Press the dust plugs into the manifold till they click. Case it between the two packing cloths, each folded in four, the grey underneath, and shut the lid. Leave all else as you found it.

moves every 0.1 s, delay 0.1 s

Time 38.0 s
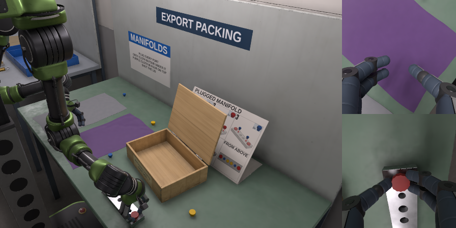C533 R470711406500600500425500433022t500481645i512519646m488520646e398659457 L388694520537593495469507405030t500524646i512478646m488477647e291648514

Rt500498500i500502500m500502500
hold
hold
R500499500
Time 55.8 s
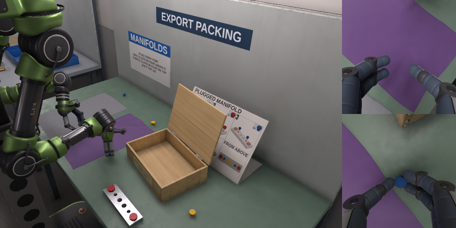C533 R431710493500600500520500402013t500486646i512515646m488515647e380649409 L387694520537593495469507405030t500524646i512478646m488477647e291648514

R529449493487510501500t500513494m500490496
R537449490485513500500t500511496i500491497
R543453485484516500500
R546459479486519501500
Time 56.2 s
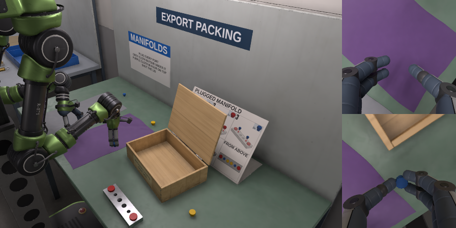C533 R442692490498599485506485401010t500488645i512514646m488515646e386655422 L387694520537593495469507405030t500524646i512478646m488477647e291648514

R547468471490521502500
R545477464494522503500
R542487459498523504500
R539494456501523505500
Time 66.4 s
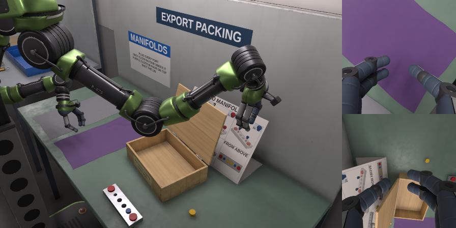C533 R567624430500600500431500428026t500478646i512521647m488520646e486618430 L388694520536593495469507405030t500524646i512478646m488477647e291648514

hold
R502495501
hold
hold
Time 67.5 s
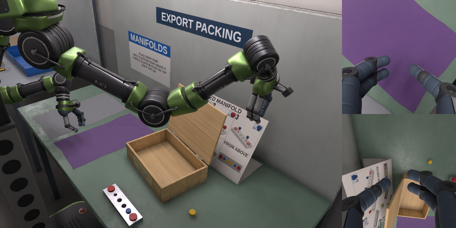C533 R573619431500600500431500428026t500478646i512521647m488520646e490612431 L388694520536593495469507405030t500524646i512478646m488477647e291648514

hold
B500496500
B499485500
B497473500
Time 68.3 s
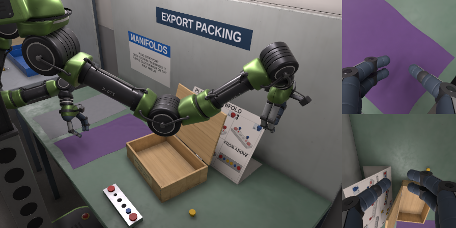C533 R582620418500600501431500428026t500478646i512521647m488520646e498612421 L397694508536593496469508405030t500524646i512478646m488477647e298648504

hold
hold
R498498499
hold
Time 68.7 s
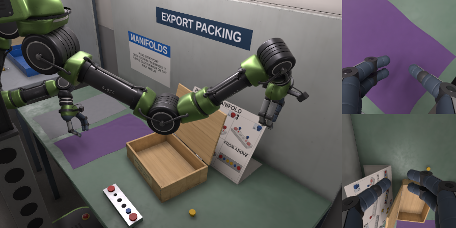C533 R580618422501600500431500427026t500478646i512521647m488520646e498612421 L395694511537593495469507405030t500524646i512478646m488477647e298648503

hold
hold
hold
hold
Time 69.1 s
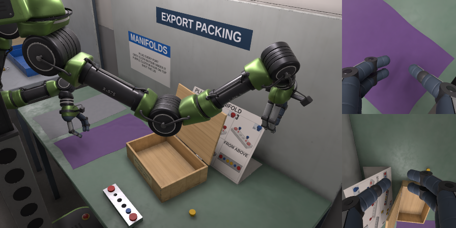C533 R582620419500600500431500428026t500478646i512521647m488520646e498611420 L396694509537593496469508405030t500524646i512478646m488477647e298648503

hold
hold
hold
L504502512500495500500t500498500i500501500m500502500
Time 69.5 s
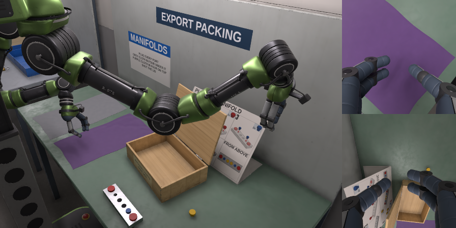C533 R581619421500600500431500427026t500478646i512521647m488520646e498612420 L396694509537593495469507405030t500524646i512478646m488477647e298648503

L509504527501490501500t500496499
L514507544501484501500t500498500
L518509555501480501500t500496499i500502500m500503500
L521510562500478501500t500501500i500501500m500501500
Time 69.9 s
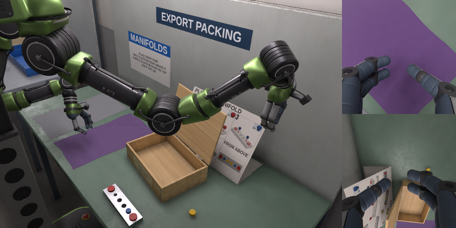C533 R581619420500600500431500428026t500478646i512521647m488520646e498611420 L399696519536593500481508402026t500521645i512478646m488479647e303650499

L522510565500477500500
L522510567499477500500m500499500
L521509568499476501500
L520507569497476502500
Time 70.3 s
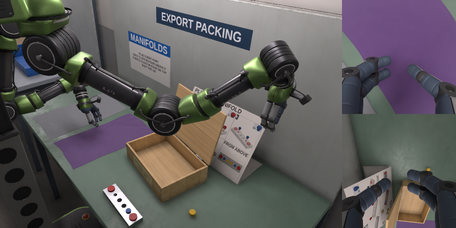C533 R581619420500600500431500427026t500478646i512521647m488520646e498612420 L407699540534594508506506400026t500522645i512479646m488479647e319655498

L518506569496477503500
L517504570495477503500
L517503570494478504500
L516502571493478505500
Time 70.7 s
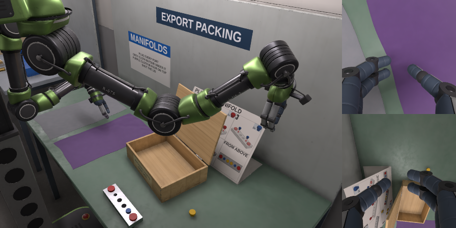C533 R581619420500600500431500427026t500478646i512521647m488520646e498612420 L415702566527595512536501407026t500522645i512479646m488479647e338660511

L515501571493478507500
L513499571493478507500
L512498571493478507500
L511497572493477507500
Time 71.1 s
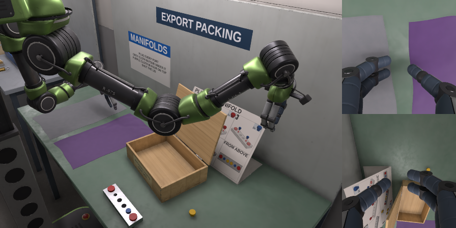C533 R581619420500600500431500427026t500478646i512521647m488520646e498612420 L420702590517598509558497419026t500522645i512479646m488479647e352660529

L509496572493477507500
L508494572494477506500
L506493572495477505500
L504491571496477505500
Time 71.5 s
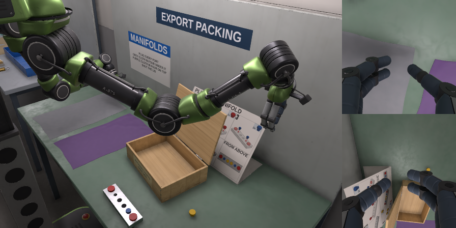C533 R581619420500600500431500427026t500478646i512521647m488520646e498612420 L424701614507600504577497437026t500522645i512479646m488479647e362654548

L502490570497477504500
L501491567498479504500
L500493561498480503500
L500500549499484502500
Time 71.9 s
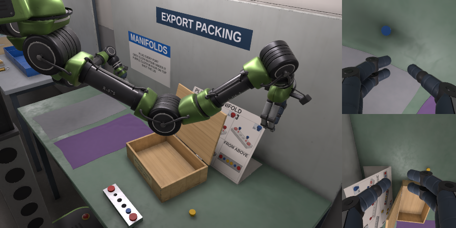C533 R581619420500600500431500427026t500478646i512521647m488520646e498612420 L425699634502600501590498456026t500522645i512479646m488479647e367646562

L499507536499488502500
L499508521
hold
L498501503501499500500
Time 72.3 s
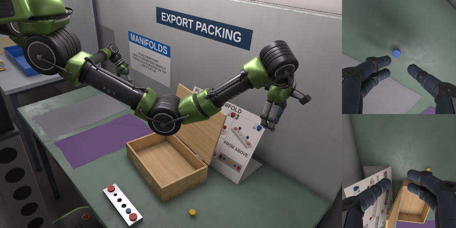C533 R581619420500600500431500427026t500478646i512521647m488520646e498612420 L425701646500600500595500468026t500522645i512479646m488479647e371637574

L498500500
hold
hold
hold
hold
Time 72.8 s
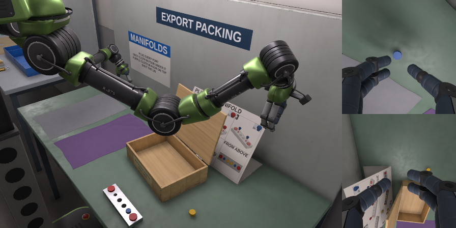C533 R581619420500600500431500427026t500478646i512521647m488520646e498612420 L425701646500600500595500468026t500522645i512479646m488479647e371637573

hold
L498499500
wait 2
L498511501
L498522501
L497529501
L497530500
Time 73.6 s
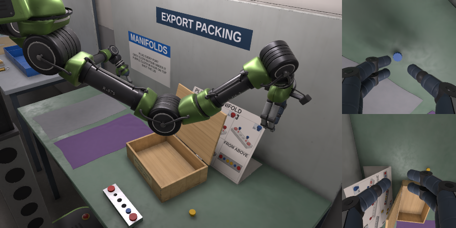C533 R581619420500600500431500427026t500478646i512521647m488520646e498612420 L425705646500600500595500468026t500522645i512479646m488479647e371636575

L498526500
L499521500
L499513500
hold
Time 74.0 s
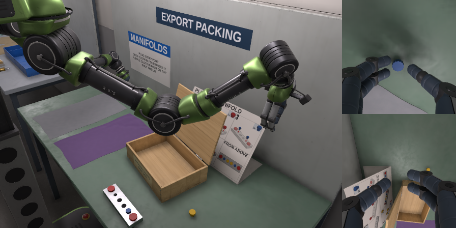C533 R581619420500600500431500427026t500478646i512521647m488520646e498612420 L425714646500600500595500468026t500522645i512479646m488479647e372634577

hold
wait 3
L498499499
hold
hold
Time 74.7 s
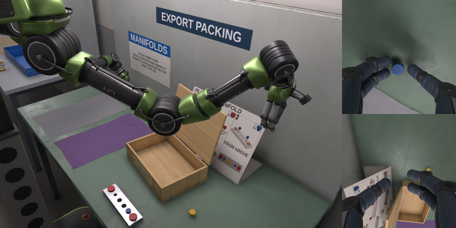C533 R581619420500600500431500427026t500478646i512521647m488520646e498612420 L425715646500600500595500468026t500522645i512479646m488479647e372634577

L498499499
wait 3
Lt500496500i500504500m500505500
L499500500
Lt500496500i500504500m500505500
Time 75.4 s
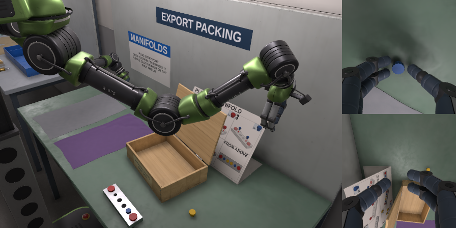C533 R581619420500600500431500427026t500478646i512521647m488520646e498612420 L424715646500600500595500468023t500521645i512481646m488481647e372634577

L499500500t500496500i500504500m500505500
Lt500496500i500504500m500505500
L499497499t500496500i500504500m500505500
L499486499499500499500t500501500i500504500m500501500
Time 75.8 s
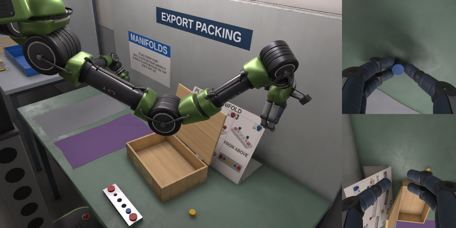C533 R581619420500600500431500427026t500478646i512521647m488520646e498612420 L425715646500600500595500468014t500516645i512485646m488485647e372634577

L499475495499501499500t500501500i500504500m500500499
L500471479499505499500i500505500
L501473458500510499500t500499499i500499500m500502499
L503480441500514499500t500493498i500502499m500505499
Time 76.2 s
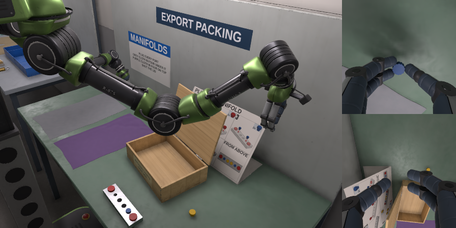C533 R581619421500600500431500427026t500478646i512521647m488520646e498612420 L425708643501600500594499465014t500518646i512489647m488486646e370640570

L504485431501517499500t500488496i500506497m500509497
L505490428501518499500t500487495i500510496m500511496
L505493427501518499500
L505496427501518499500m500511496
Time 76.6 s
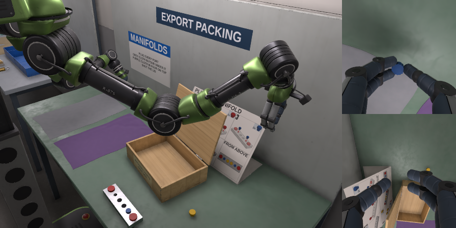C533 R581619420500600500431500428026t500478646i512521647m488520646e498612420 L426703621502600501586499449010t500515645i512489646m488487646e365651553

L504497427501518499500
L504497427501518500500m500512496
L504497427501518500500
L504498427501519500500
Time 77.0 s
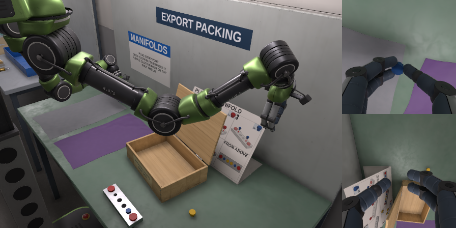C533 R581619420500600500431500427026t500478646i512521647m488520646e498612420 L428701597503600503573500432010t500514645i512489646m488487647e360657538

L503499427501519500500
L503499427501519500500
L503499427501519500500
L503499428500520500500
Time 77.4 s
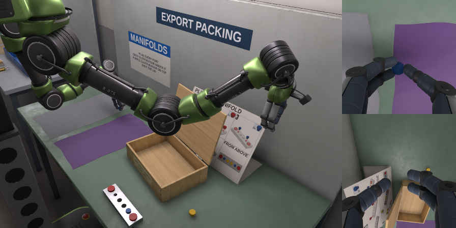C533 R581619420500600500431500427026t500478646i512521647m488520646e498612420 L430701572503600504557502418010t500515645i512489646m488487647e353660526

L502500428500520500500
L502500428500520500500
L502501428500521501500
L501501428500521501500
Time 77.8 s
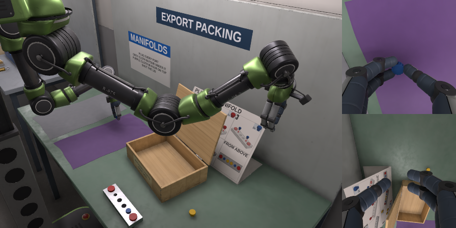C533 R581619420500600500431500427026t500478646i512521647m488520646e498612420 L430701548504600505537503407010t500515645i512489646m488487647e347661519

L502502428499522501500
L502502427499522501500
L504502428499522501500
L505501428499522501500
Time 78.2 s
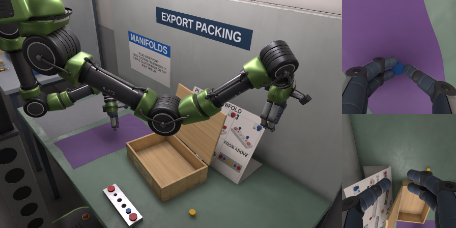C533 R581619420500600500431500427026t500478646i512521647m488520646e498612420 L431702524503600504512504401010t500515645i512489646m488487647e345661517

L506501428499522501500
L508501427499522501500
L509500427499522501500
L511500428499523501500
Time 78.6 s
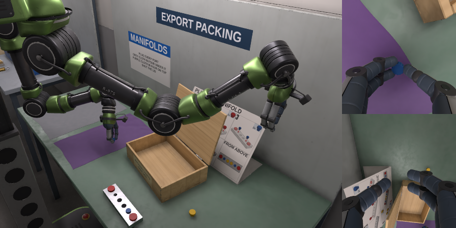C533 R581619420500600500431500427026t500478646i512521647m488520646e498612420 L433702500503600504487504401010t500515645i512489646m488487647e350661517

L512499428498523502500
L513499428498523502500
L514499428498522501500
L514499428499522501500t500490497m500512495
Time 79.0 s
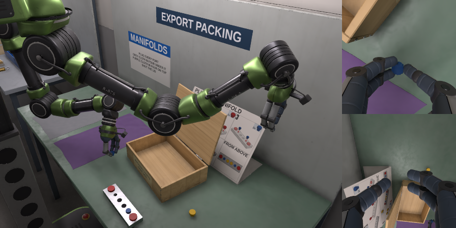C533 R581619420500600500431500427026t500478646i512521647m488520646e498612420 L437702476502600503461503408010t500515645i512489646m488487647e362659512

L514499429499522501500
L514499429499523501500
L514499431498522501500
L513500435498521501500
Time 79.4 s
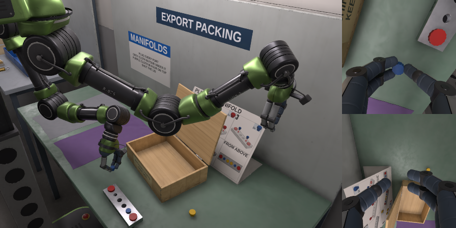C533 R581619420500600500431500427026t500478646i512521647m488520646e498612420 L442703452501600502439502421010t500515645i512489646m488488646e376654501

L512503442498518500500
L508508455499514500500
L505513469499510500500
L502511483
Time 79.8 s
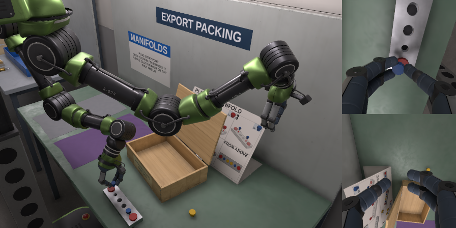C533 R581619420500600500431500427026t500478646i512521647m488520646e498612420 L446704435500600501425500434010t500515645i512489646m488488646e385648492

hold
hold
L499500500
hold
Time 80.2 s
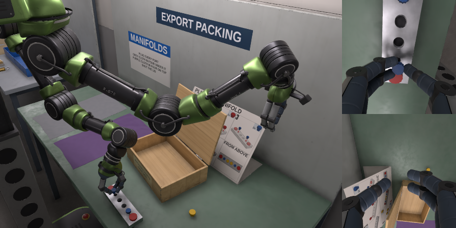C533 R581619420500600500431500427026t500478646i512521647m488520646e498612420 L446707431500600500422500437010t500515645i512489646m488488646e387645489

hold
hold
hold
L499500501
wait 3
L501501501
L502504501
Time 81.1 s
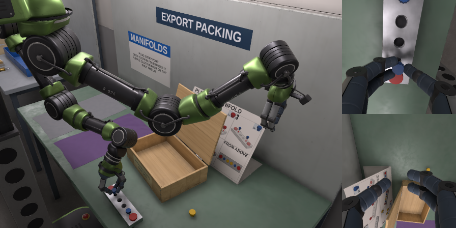C533 R581619420500600500431500427026t500478646i512521647m488520646e498612420 L446707431500600500422500437010t500515645i512489646m488488646e387645489

L502505501
L501505500
L500505500
L499505500
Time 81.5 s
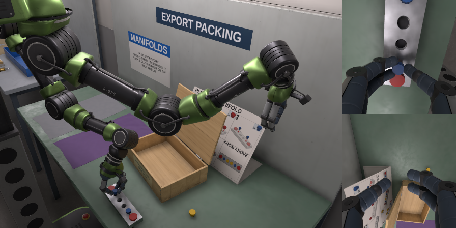C533 R581619420500600500431500427026t500478646i512521647m488520646e498612420 L448709431500600500422500437010t500515645i512489646m488488646e388644489

L498504500
L498504500
hold
hold
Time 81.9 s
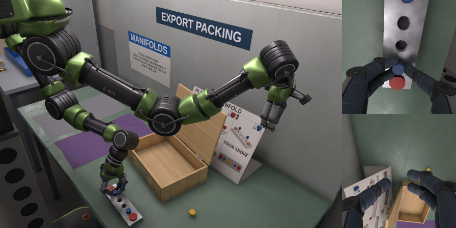C533 R581619420500600500431500427026t500478646i512521647m488520646e498612420 L447710431500600500422500437010t500515645i512490646m488488646e388644488

hold
hold
Lt500492497i500505498m500509496
Lt500497499i500502499m500503499
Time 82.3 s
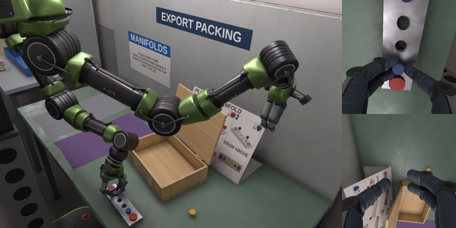C533 R581619420500600500431500427026t500478646i512521647m488520646e498612420 L447711431500600500422500437010t500515645i512490646m488488646e388644488

Lt500501500i500499500m500499500
Lt500502500i500498500m500498500
Lt500503500i500497500m500497500
Lt500504500i500496500m500496500
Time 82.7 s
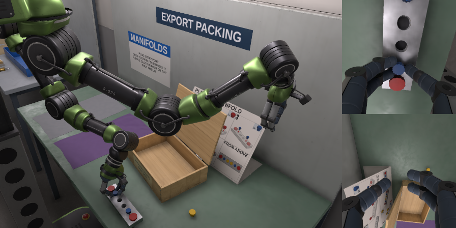C533 R581619420500600500431500427026t500478646i512521647m488520646e498612420 L447711431500600500422500437014t500518646i512488646m488486646e388644488

Lt500505500i500492500m500493500
Lt500503500
hold
Lm500499500
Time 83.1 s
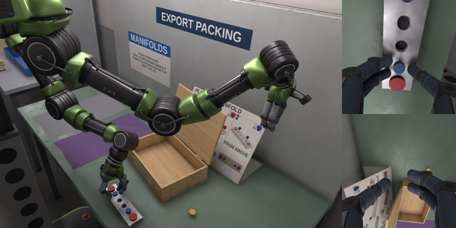C533 R581619420500600500431500427026t500478646i512521647m488520646e498612420 L447711431500600500422500437026t500522646i512480646m488479646e388644488

L499499500
L499495501
L499490501
L500487501
L501486502
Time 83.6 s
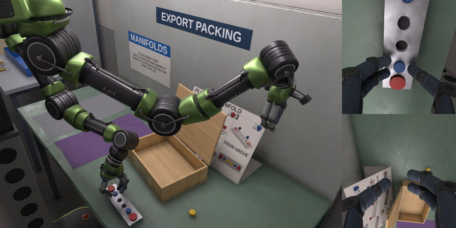C533 R581619420500600500431500427026t500478646i512521647m488520646e498612420 L448709431500600500422500437026t500522646i512480646m488479646e388645489

L506490506
L510494510
L510502510
L507508508
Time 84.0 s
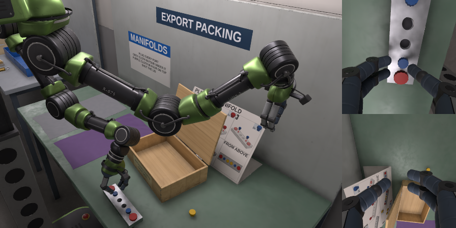C533 R581619420500600500431500427026t500478646i512521647m488520646e498612420 L450706433500600500422500437026t500522646i512480646m488479646e390644489

L504513505
L502514504
L502515503
L502518504
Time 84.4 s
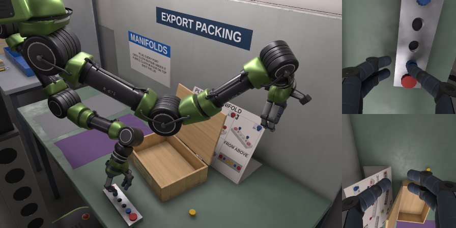C533 R581619420500600500431500427026t500478646i512521647m488520646e498612420 L452709435499600499422499437026t500522645i512480646m488479646e392643489

L503520505501500499500
L503521504
Lt500498502
L501519503
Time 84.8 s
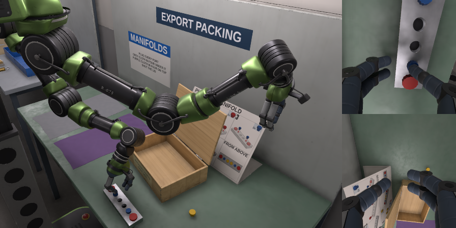C533 R580619421500600500431500427026t500478646i512521647m488520646e498612420 L452710435498600498422497438028t500524644i512480646m488479646e394641489

L499514502
L497508501t500496503
L496502499t500495503
L495497499t500495502
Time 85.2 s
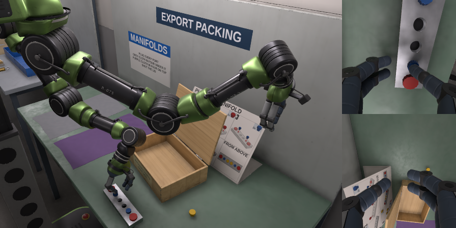C533 R581619420500600500431500427026t500478646i512521647m488520646e498612420 L452709435497600498422497438027t500524645i512480646m488479646e393642489

R498498501 L496497499
Lt500496500
hold
hold
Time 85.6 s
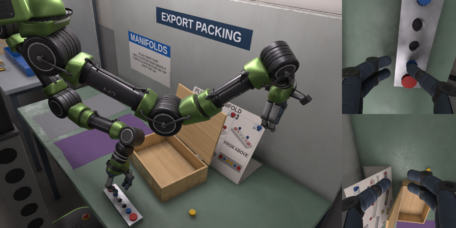C533 R582619420500600500431500427026t500478646i512521647m488520646e499612420 L452709435499600500422499437024t500520647i512480646m488479646e392643489

hold
L498499500t500502499
R495504499t500497500i500502500m500503500 L498492500t500503499
R488513498500499500500 L498479500499500498500
